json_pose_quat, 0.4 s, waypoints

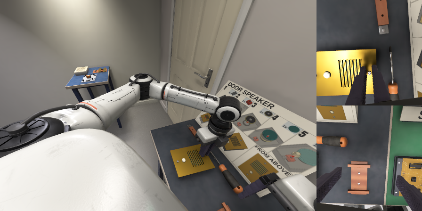R 325 -107 129, 0 0 -100, -51 -86 0, 128. L 443 99 52, 0 0 -100, 91 -41 0, 13. Base. Camera 128 63 516, 53 58 -62, 73 -68 0
{"right": {"position": [0.325, -0.107, 0.129], "rotation": [0.000, 0.965, -0.263, -0.001], "gripper": 0.128}, "left": {"position": [0.443, 0.099, 0.052], "rotation": [0.001, -0.841, -0.541, 0.002], "gripper": 0.013}, "base": [0.000, 0.000, 0.000]}

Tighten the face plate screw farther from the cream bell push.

{"left": {"rotation": [0.001, -0.846, -0.534, 0.002], "gripper": 0.000}}
